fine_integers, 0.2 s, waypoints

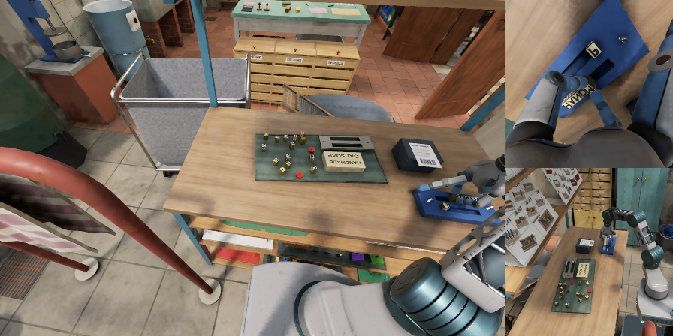R 456 -449 57, 3 0 -100, 100 0 3, 14, tips 0 -16 157, 128 0 135, 0 17 158, -128 0 134. Base. Camera 14 174 651, 60 9 -79, 15 -99 0
45601,-44935,5721,22079,22097,326,1362,0,-1603,15665,12764,0,13451,0,1659,15767,-12812,0,13401,0,0,0

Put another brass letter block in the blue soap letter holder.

45623,-45052,5281,22063,22084,351,19,0,-1124,15433,12789,0,13427,0,783,15382,-12840,0,13378,0,0,-3
